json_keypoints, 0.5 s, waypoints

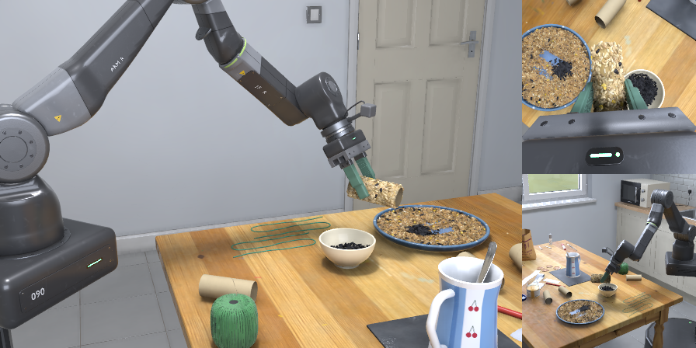R 541 483 143, 53 -5 -85, -8 -100 1, 48. Camera 899 -644 534, -46 84 -29, 88 47 -2
{"arm": {"points": [477.4, 489.7, 245.0, 543.4, 517.4, 142.8, 537.8, 449.3, 143.6]}}

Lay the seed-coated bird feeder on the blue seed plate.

{"arm": {"points": [551.5, 565.7, 214.7, 606.3, 608.7, 111.4, 619.0, 543.2, 112.4]}}
